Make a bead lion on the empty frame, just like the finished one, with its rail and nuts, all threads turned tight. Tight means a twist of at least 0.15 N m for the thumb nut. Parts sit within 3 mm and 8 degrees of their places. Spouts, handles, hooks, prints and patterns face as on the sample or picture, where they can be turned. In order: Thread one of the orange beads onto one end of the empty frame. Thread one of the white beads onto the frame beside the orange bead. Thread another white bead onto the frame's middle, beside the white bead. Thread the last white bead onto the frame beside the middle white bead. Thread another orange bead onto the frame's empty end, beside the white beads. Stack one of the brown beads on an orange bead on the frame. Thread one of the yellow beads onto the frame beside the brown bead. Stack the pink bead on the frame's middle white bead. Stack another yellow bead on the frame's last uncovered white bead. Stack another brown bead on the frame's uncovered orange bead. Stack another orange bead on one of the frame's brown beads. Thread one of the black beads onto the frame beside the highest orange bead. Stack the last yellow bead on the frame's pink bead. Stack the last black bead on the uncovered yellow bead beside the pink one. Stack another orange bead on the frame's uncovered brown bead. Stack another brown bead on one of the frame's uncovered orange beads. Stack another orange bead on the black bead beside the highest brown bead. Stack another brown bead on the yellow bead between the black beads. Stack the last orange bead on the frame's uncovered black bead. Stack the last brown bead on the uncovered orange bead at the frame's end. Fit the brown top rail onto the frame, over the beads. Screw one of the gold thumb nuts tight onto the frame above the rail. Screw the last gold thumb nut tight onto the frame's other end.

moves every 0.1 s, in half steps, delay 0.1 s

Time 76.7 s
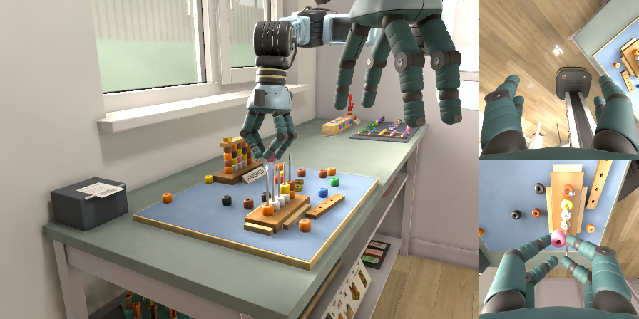C515 R518545430492599488585501447017t519483631i519516631m481510628r481491628e550481507 L543512347500600500476500597112t519566631i519434631m481434631r481566631e602468301

R520498497
hold
hold
hold
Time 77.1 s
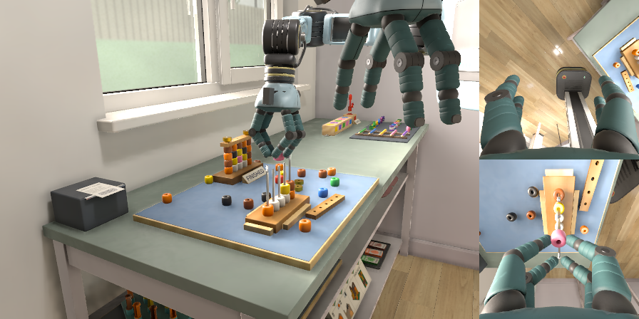C515 R520545429492599488585500447017t519483631i519516631m481510628r481491628e551481507 L543512347500600500477500597112t519566631i519434631m481434631r481566631e602468301

hold
R502508500
R502518500
R502524500
R502530500
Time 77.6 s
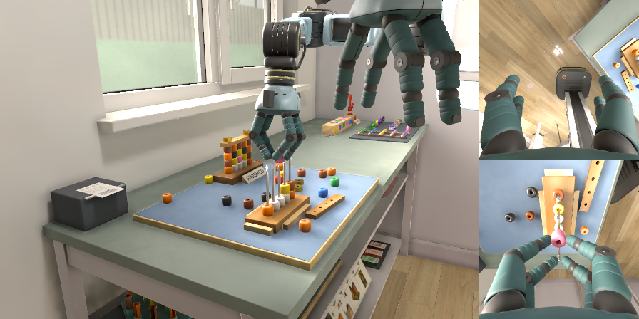C515 R520546429493599488585500447017t519483631i519516631m481510628r481491628e550481507 L543512347500600500477500597112t519566631i519434631m481434631r481566631e602468301

R502540500
R502554501e493516489
R502566501e493520489
R502572501t500504499i500494498e494524491
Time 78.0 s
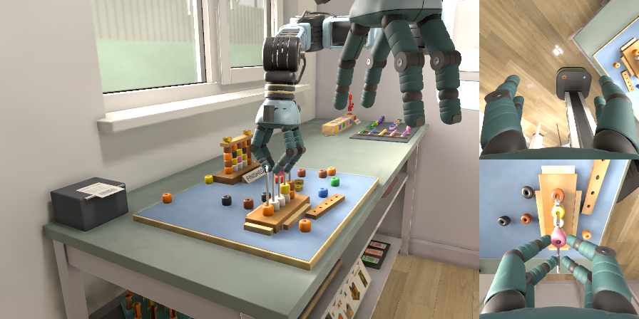C515 R520556429493599488585500447017t519483631i519516631m481510628r481491628e550484506 L543512347500600500476500597112t519566631i519434631m481434631r481566631e602468301

R502562501t500501500i500498500e493526487
R502544500t500499500i500501500m500501500r500499500e494518491
R502524500t500497500i500503500m500503500r500496500
Rt500495500i500505500m500506501r500494501
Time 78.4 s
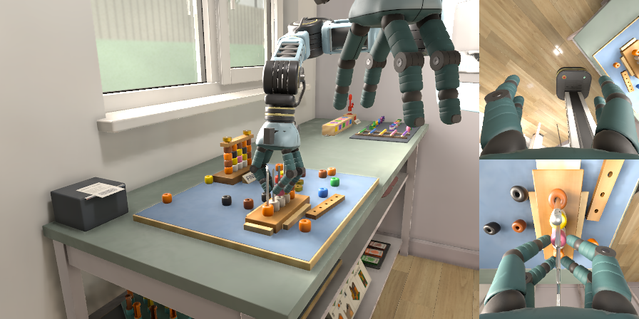C515 R520565429493599488585500448020t519481631i519518631m481511628r481490628e549488505 L542512347500600500477500597112t519566631i519434631m481434631r481566631e602468301

Rt500492500i500508500m500511502r500488502
Rt500495500i500506500m500511502r500488502
Rm500509502r500490502
Rm500506501r500494501
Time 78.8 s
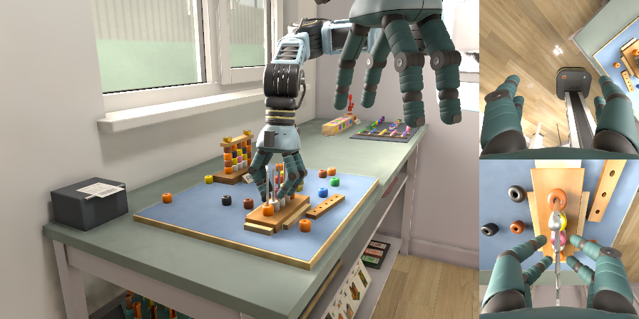C515 R520565429493599488585500447033t519475631i519525631m481521630r481479630e549488504 L543512347500600500476500597112t519566631i519434631m481434631r481566631e602468301

R500486502
R500462502r500498500
R499428504
R496396509
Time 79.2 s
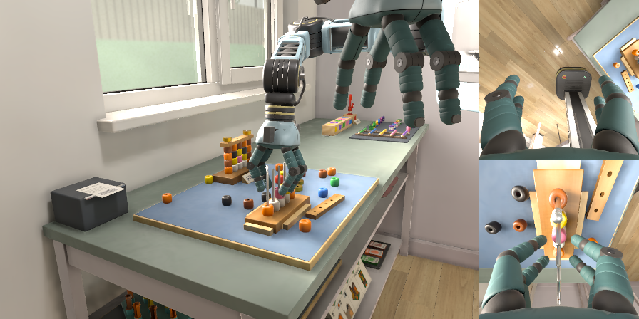C515 R520560429492599488585500447034t519475631i519525631m481524631r481476631e549486506 L543512347500600500476500597112t519566631i519434631m481434631r481566631e602468301

R484394527501500498500
R464422552503500497500
R443468578505500497500
R429508596507500496500e516502523
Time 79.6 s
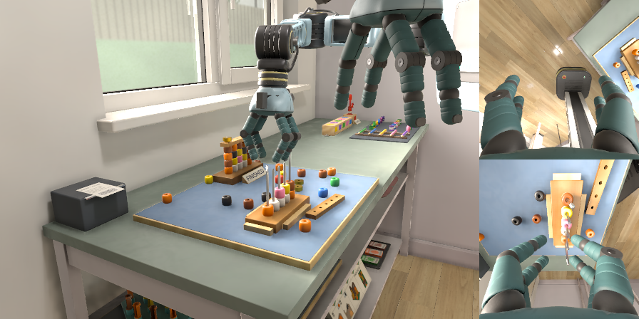C515 R516546434493599489585500447034t519475631i519525631m481524631r481475631e552482509 L543512347500600500476500597112t519566631i519434631m481434631r481566631e602468301

R425536605507500496500
R423546606507500496500
R423550606507500496500
R423552606507500496500
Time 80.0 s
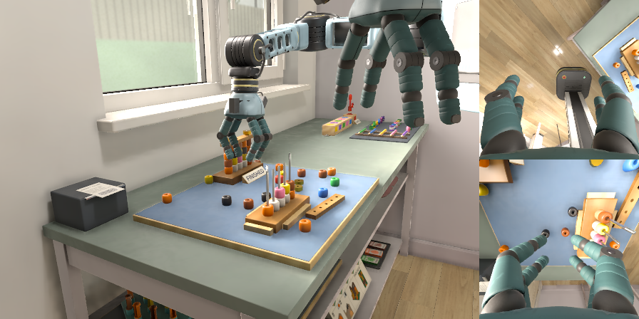C515 R501552454497600493585499447034t519475631i519525631m481524631r481475631e554484513 L543512347500600500476500597112t519566631i519434631m481434631r481566631e602469301

R423552606508500498500
R424552608508500498500
R425550603508500498500
R430546598508500498500
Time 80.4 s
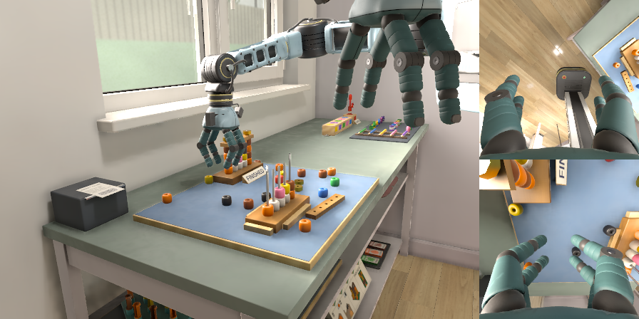C515 R488561472500600496585498448034t519475631i519525631m481524631r481475631e553488511 L543512347500600500477500597112t519566631i519434631m481434631r481566631e602469301

R440540583
R454532563
R469522541504500501500
R483516525
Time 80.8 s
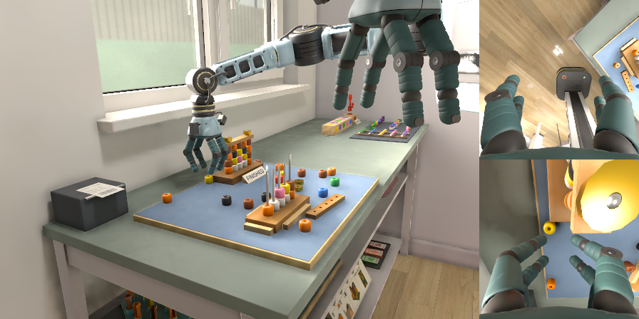C515 R479567484501600499585498448034t519475631i519525631m481524631r481475631e550492506 L542512348500600500477500597112t519566631i519434631m481434631r481566631e602469301

R491508513
hold
hold
hold
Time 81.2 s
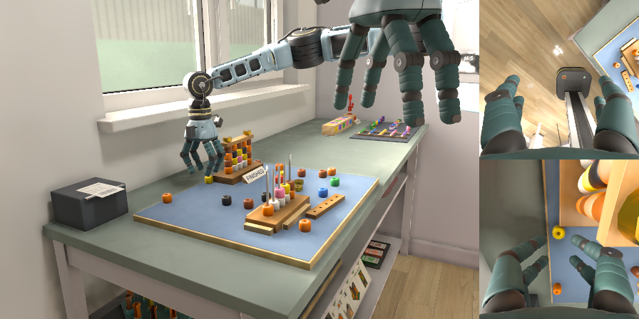C515 R477569486501600500585499448034t519475631i519525631m481524631r481475631e549493504 L543512347500600500476500597112t519566631i519434631m481434631r481566631e602469301

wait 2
R504510499
R504522499
R504532499
R502532500t500505500i500495500m500496500r500505500
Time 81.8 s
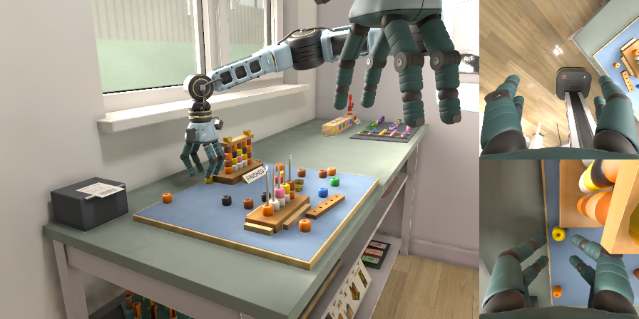C515 R477572486501600500585499448034t519475631i519525631m481524631r481475631e549495504 L543512347500600500476500597112t519566631i519434631m481434631r481566631e602469301

R502526500500500502500t500510500
R502516500t500504500m500496500
Rt500504500i500495500m500496500r500505500
Rt500503500i500495500m500496500r500505500
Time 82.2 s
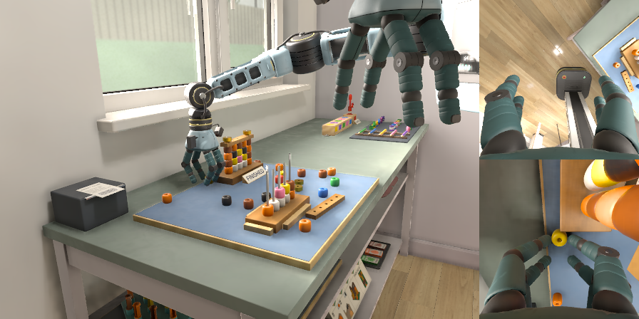C515 R477576486500600500585500448022t519481631i519520631m481520631r481480631e548496503 L543512347500600500477500597112t519566631i519434631m481434631r481566631e602469301

Rm500496500
Rt500501499i500498499m500498499r500502499
Rt500504498i500493497m500494498r500506498
Ri500492497m500494498
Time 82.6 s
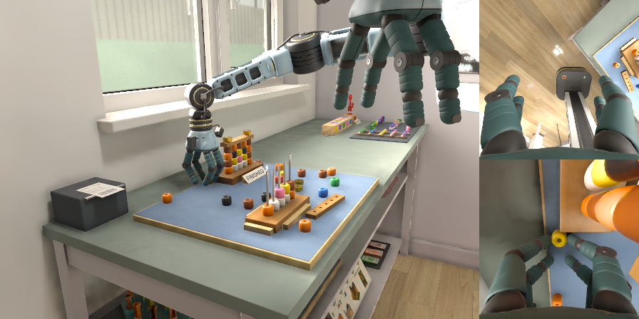C515 R477576486500600500585500448019t519483631i519518631m481516630r481485630e548496503 L543512347500600500476500597112t519566631i519434631m481434631r481566631e602469301

R504488499t500505498i500492497m500494498r500506498
R504464499t500505499i500492498
R508438492
R517414475m500499500e505456519
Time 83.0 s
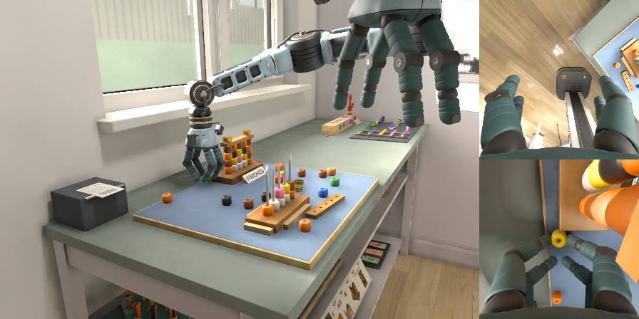C515 R477571485500600500585500448018t519483631i519517631m481511628r481490628e549494505 L542512347500600500477500597112t519566631i519434631m481434631r481566631e602469301

R533414451e510452522
R551428421
R564448402
R570460392
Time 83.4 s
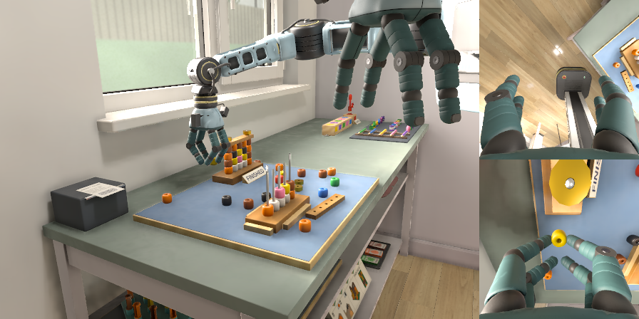C515 R483559477499600500585501448018t519483631i519517631m481511628r481490628e551488508 L543512347500600500477500597112t519566631i519434631m481434631r481566631e602469301

R571464389
R571464388
R573466387
R573466387
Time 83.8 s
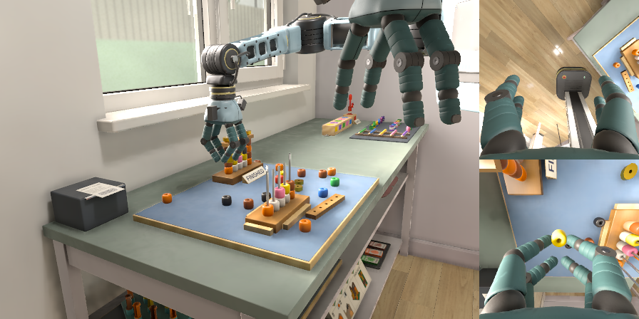C515 R496553456499600500585501447018t519483631i519517631m481511629r481490628e551484508 L543512347500600500476500597112t519566631i519434631m481434631r481566631e602469301

R573466387e481480464
R571466388e476478452
R568466392
R564470400
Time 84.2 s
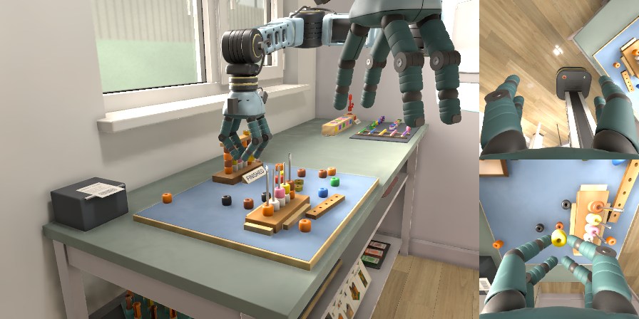C515 R506548439499600501585501447018t519483631i519517631m481511629r481490628e549481504 L543512347500600500477500597112t519566631i519434631m481434631r481566631e602469301

R553476417
R542490438
R529500458
R518504475
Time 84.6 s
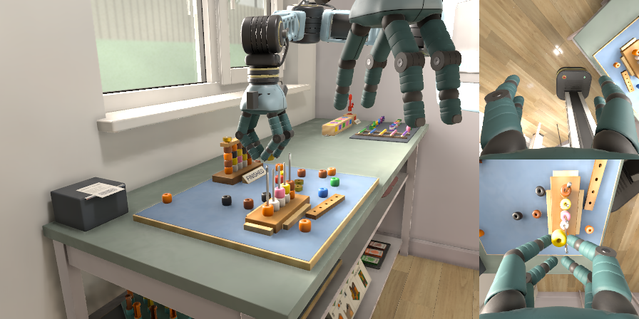C515 R515544426499600501585501447018t519483631i519517631m481511629r481490628e545479496 L543512347500600500477500597112t519566631i519434631m481434631r481566631e602469301

R509504487
R505502495
hold
hold
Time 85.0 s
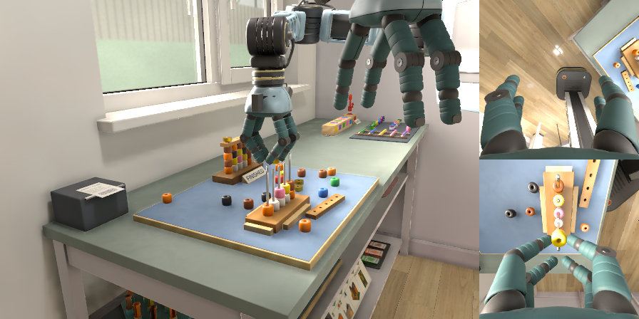C515 R517545423500600500585500447018t519483631i519517631m481511629r481490628e545479494 L543512347500600500477500597112t519566631i519434631m481434631r481566631e602469301

hold
R500508502
R500516502
R500524502
R502530501
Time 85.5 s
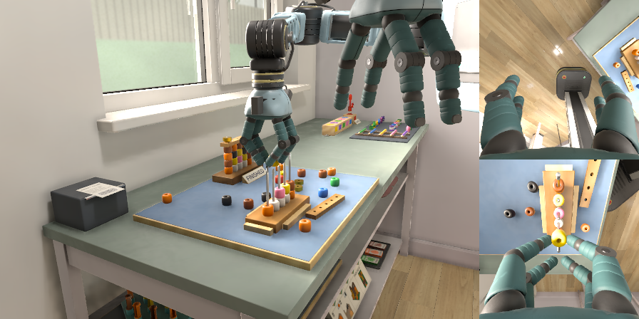C515 R517547423500600500585500447018t519483631i519517631m481511629r481490628e545480494 L543512347500600500476500597112t519566631i519434631m481434631r481566631e602469301

R502542501
R502556500
R502568501
R502572500t500504499i500494498
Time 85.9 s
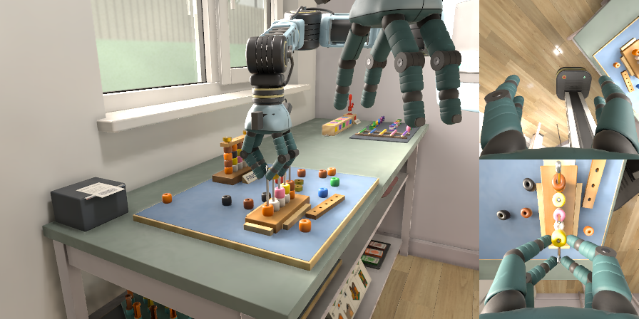C515 R517556423500600500585500447017t519483631i519517631m481511629r481490628e544484493 L543512347500600500476500597112t519566631i519434631m481434631r481566631e602469301

R502560501t500501500i500498500
R502544501t500499500i500501500m500501500r500499500
R502524501t500497500i500503500m500503500r500497500
Rt500495500i500505500m500506501r500494501
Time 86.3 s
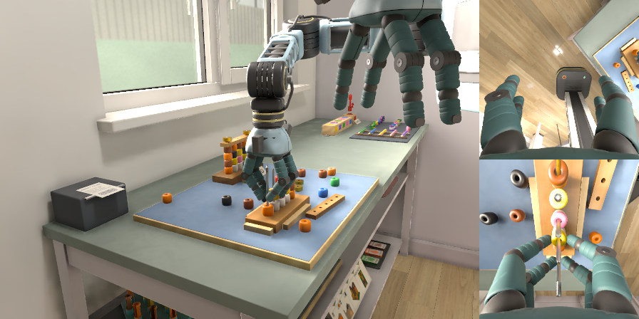C515 R517565423500600500585500447020t519482631i519519631m481511629r481490628e543487492 L543512347500600500477500597112t519566631i519434631m481434631r481566631e602469301

Rt500492500i500507500m500511502r500489502
Rt500495500i500505500m500511502r500489502
Rt500497500r500491502
Rm500505501r500494501
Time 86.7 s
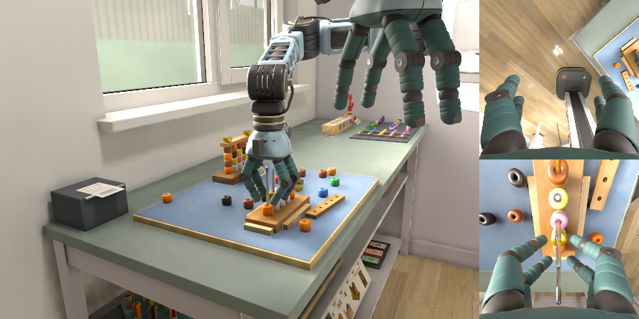C515 R517565423500600500585500447033t519475631i519525631m481522630r481479630e543488492 L543512347500600500476500597112t519566631i519434631m481434631r481566631e602469301

R502486501
R503462505m500502500e501480504
R509434520498498500500e511464528
R519410545494496501500m500501500r500499500
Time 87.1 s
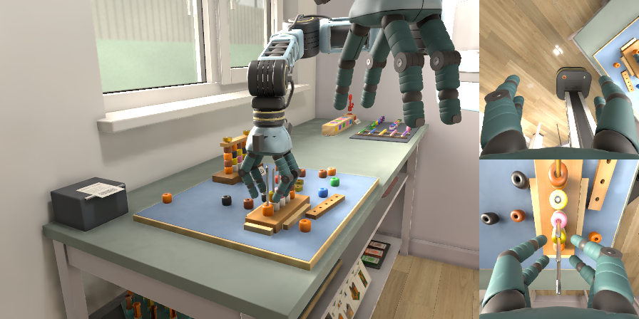C515 R517560424499600500585500448033t519475631i519525631m481524631r481476631e544485493 L542512347500600500477500597112t519566631i519434631m481434631r481566631e602468301

R530404573493492504500
R538404594491490504500
R544428609491488504500
R548460620489488505500
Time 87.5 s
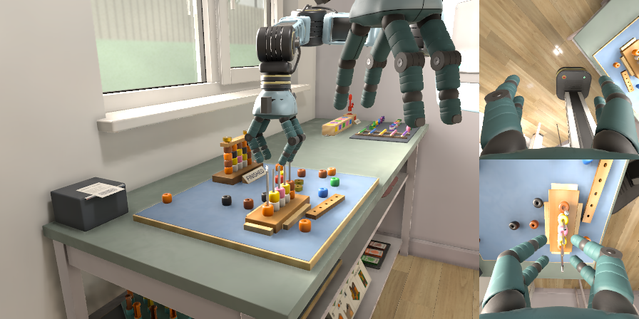C515 R522545438497600494588500452033t519475631i519525631m481525631r481475631e553480511 L543512347500600500476500597112t519566631i519434631m481434631r481566631e602469301

R552496625489488505500
R550528626489488505500
R549550624489488505500
R548562620489488505500
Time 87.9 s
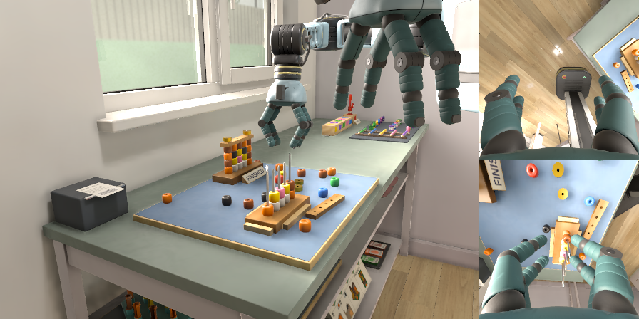C515 R530547459494599486591500459033t519475631i519525631m481525631r481475631e574486531 L543512347500600500476500597112t519566631i519434631m481434631r481566631e602469301

R550566617491486504500
R549566615491486504500
R546564612491488504500e634526526
R543560607491490504500
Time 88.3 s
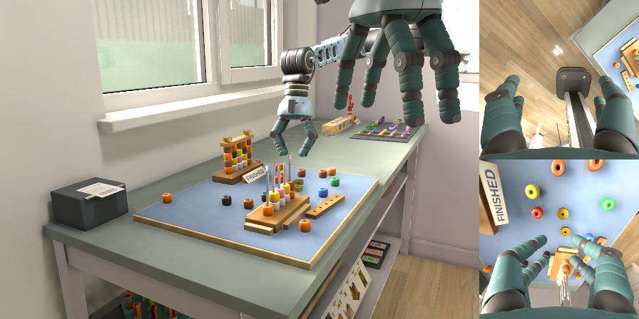C515 R537559479493598479594500466033t519475631i519525631m481525631r481475631e598491540 L543512348500600500476500597112t519566631i519434631m481434631r481566631e602469301

R537552590491492504500
R530540569494492501500
R522526548496494501500
R514516530
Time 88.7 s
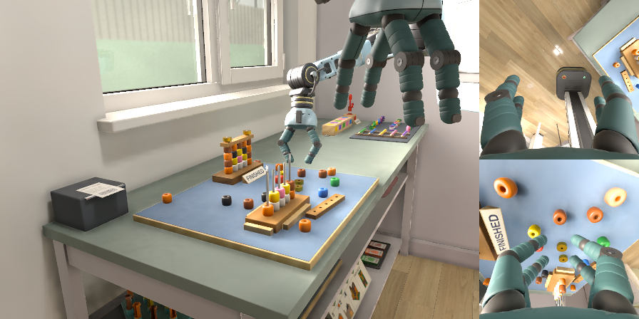C515 R542566491492596474595500470033t519475631i519525631m481525631r481475631e611493540 L543512348500600500476500597112t519566631i519434631m481434631r481566631e602469301

R508508515
hold
R502500501
hold
R502498500
hold
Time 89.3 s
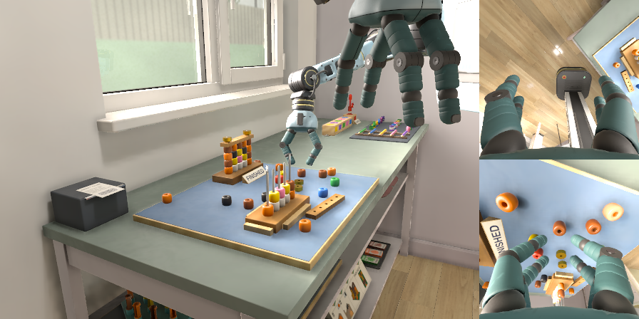C515 R543567494492596474596500471033t519475631i519525631m481525631r481475631e614493540 L543512348500600500476500597112t519566631i519434631m481434631r481566631e602469301

hold
hold
R501498498
hold
R501498498
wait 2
R502510500
R504522499
R504532499
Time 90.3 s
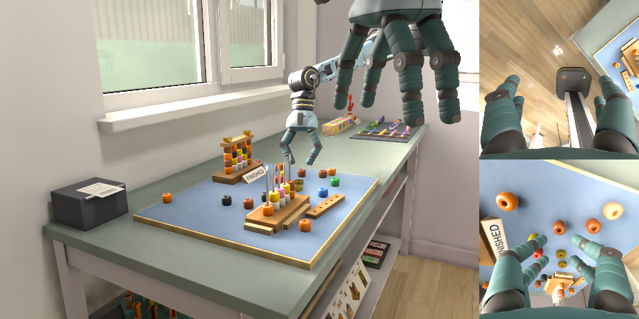C515 R543568494492596474596500471033t519475631i519525631m481525631r481475631e613493540 L543512348500600500476500597112t519566631i519434631m481434631r481566631e602469301

R504532499t500505500i500495500m500496500r500504500
R502526500
R502518500t500505500i500495500m500496500r500504500
Rt500505500i500495500m500496500r500504500
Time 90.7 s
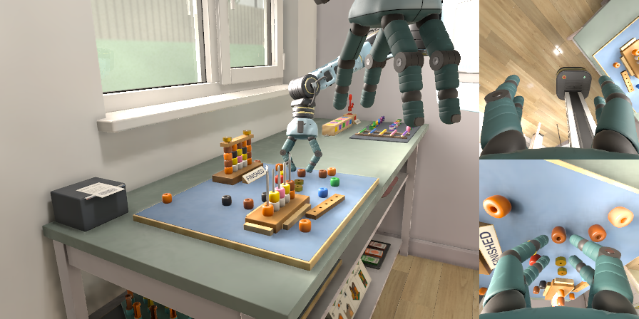C515 R543573494493596474596499471027t519478631i519522631m481522631r481478631e611492540 L543512348500600500476500597112t519566631i519434631m481434631r481566631e602469301

Rt500505500i500495500m500496500r500504500
Rm500496500r500504500
Rt500501500m500499500r500501500
Rt500504498i500493497m500495498r500505498
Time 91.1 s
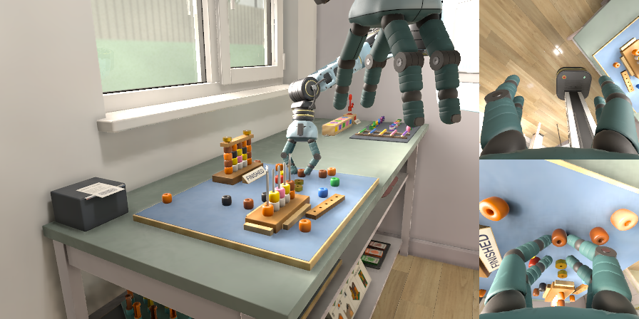C515 R543574494492596474596500471019t519483631i519518632m481518631r481482631e611492540 L543512348500600500476500597112t519566631i519434631m481434631r481566631e602469301

Rt500505498i500491497m500494498r500506498
R499488494t500506498i500490497m500493498r500507498
R497466486e504508499
R487446464500504502500
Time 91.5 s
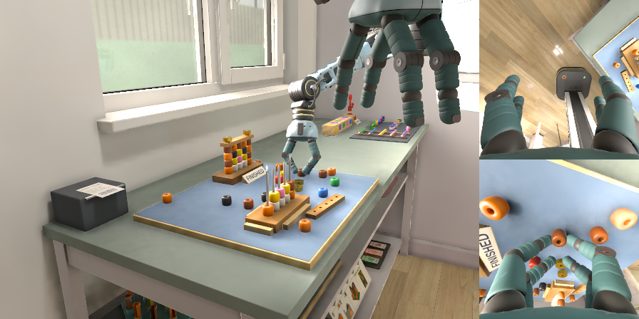C515 R543573493492596474596500471017t519483631i519517631m481512629r481488629e611492540 L543512348500600500476500597112t519566631i519434631m481434631r481566631e602469301

R475432434500506502500
R464430406500510500500
R458430391500510500500
R455432385498512500500
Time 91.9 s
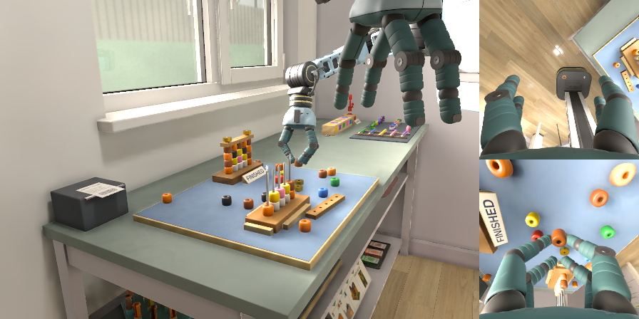C515 R538561480491596475594500466017t519484631i519517631m481511629r481489629e601492540 L543512348500600500476500597112t519566631i519434631m481434631r481566631e602469301

R457432385498510500500
R457432387498512500500
R459432386498512500500
R457436385498512500500
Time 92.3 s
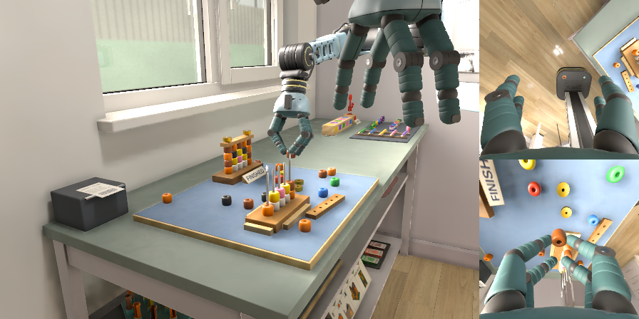C515 R530550460489596475592500460017t519484631i519517631m481511629r481489629e582488535 L543512348500600500477500597112t519566631i519434631m481434631r481566631e602468301

R456440381498510500500e384456430
R453452378498512500500
R453466376498512500500
R453478378498512500500
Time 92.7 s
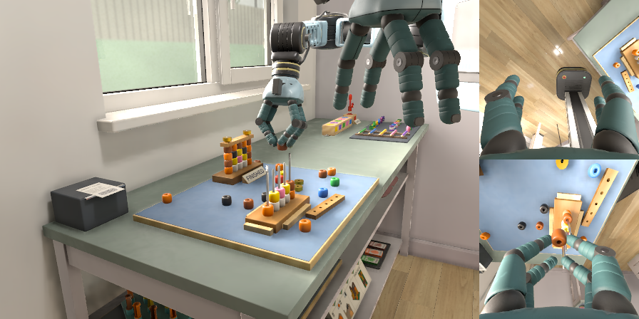C515 R523542442488596476589500455017t519484631i519517631m481511629r481489629e567482526 L542512347500600500477500597112t519566631i519434631m481434631r481566631e602468301

R456486383498512500500
R463492400499510502500
R471496425499508502500
R482500451
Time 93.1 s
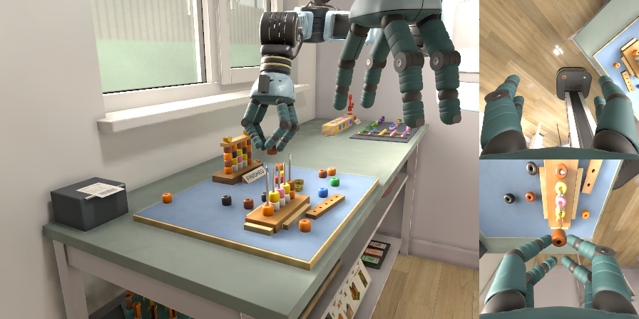C515 R515539422486596477586500448017t519484631i519517631m481511629r481489629e550478506 L542512347500600500477500597112t519566631i519434631m481434631r481566631e602468301

R489504474
R495506489
hold
R500502500
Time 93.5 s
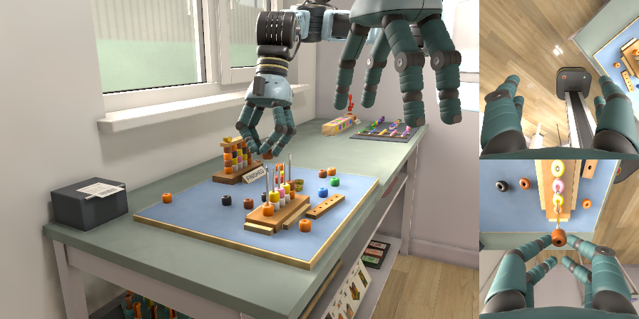C515 R514540418486596477585500448017t519484631i519517631m481511629r481489629e548478502 L543512347500600500477500597112t519566631i519434631m481434631r481566631e602468301

R502500500
hold
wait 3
R503500503
hold
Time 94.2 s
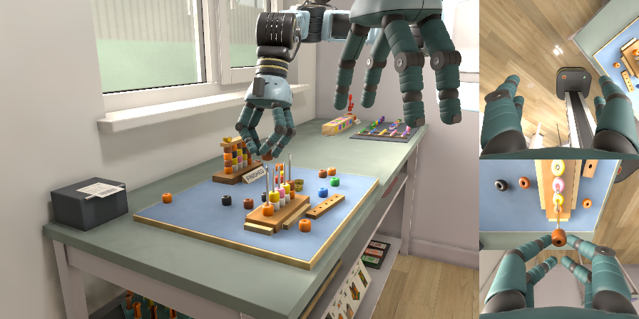C515 R513540418486596476585500448017t519484631i519517631m481511629r481489629e548478502 L543512347500600500476500597112t519566631i519434631m481434631r481566631e602468301

hold
hold
hold
R500508502
R500516502
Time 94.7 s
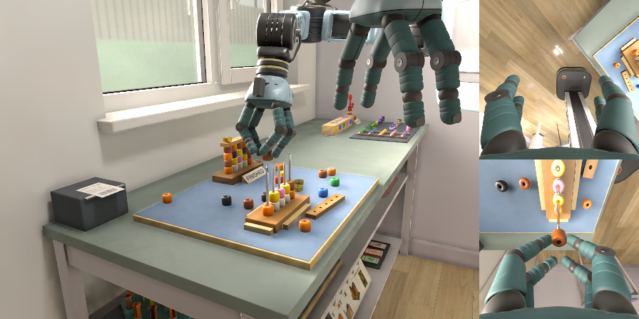C515 R514541418486596476585500448017t519484631i519517631m481511629r481489629e548478502 L543512347500600500476500597112t519566631i519434631m481434631r481566631e602468301

R500526502
R502534501e496504493
R502554501e493516489
R502574501e490526486
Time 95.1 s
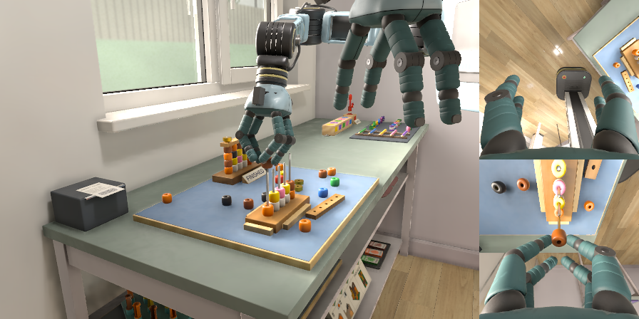C515 R513547418485596476585500448017t519484631i519517631m481511629r481489629e548480502 L543512347500600500476500597112t519566631i519434631m481434631r481566631e602469301

R502586501500502500500e491534488
R502582501t500504499i500493498
R502566501t500501500i500498499
R502546501t500499500i500501500m500501500r500499500
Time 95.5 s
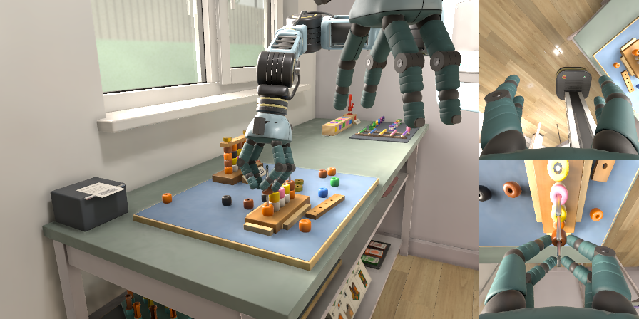C515 R513559418486596477585500447017t519483631i519517631m481511629r481489629e547484500 L543512347500600500476500597112t519566631i519434631m481434631r481566631e602469301

Rt500497500i500503500m500504500r500496500
R502510501t500495500i500505500m500506501r500494501
Rt500492500i500508500m500511502r500489502
Rt500494500i500506500m500510502r500490502
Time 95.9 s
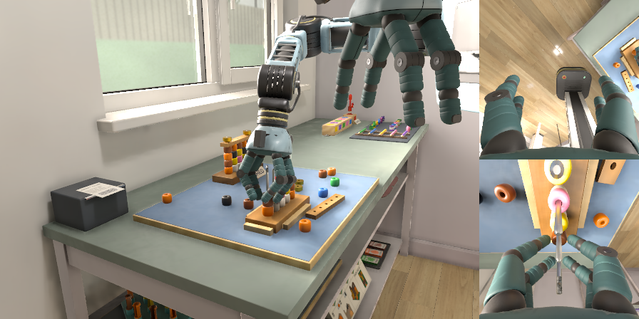C515 R513564418485596477585500447028t519478631i519522631m481516629r481484629e546487500 L543512347500600500477500597112t519566631i519434631m481434631r481566631e602469301

Rt500497500i500503500m500508502r500492502
Rm500505501r500495501
R502486501
R502464501500498500500m500502500r500498500
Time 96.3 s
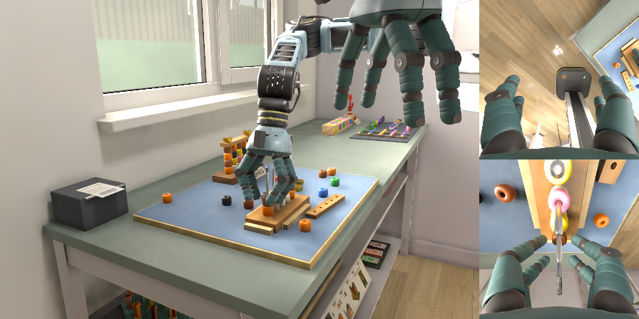C515 R513564418485596476585500447034t519475631i519525631m481524631r481476631e546486500 L543512347500600500476500597112t519566631i519434631m481434631r481566631e602469301

R505434511502498500500
R506406525504496499500
R511400551503492497500
R517412576505486497500
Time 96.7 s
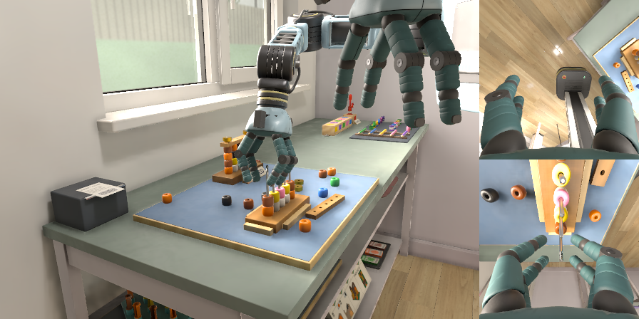C515 R514553421486596477586500448034t519475631i519525631m481525631r481475631e548483502 L543512347500600500477500597112t519566631i519434631m481434631r481566631e602469301

R521440600507482496500
R523470618511480495500e558494574
R525498626511480493500e563502573
R526522628513478493500e567518572
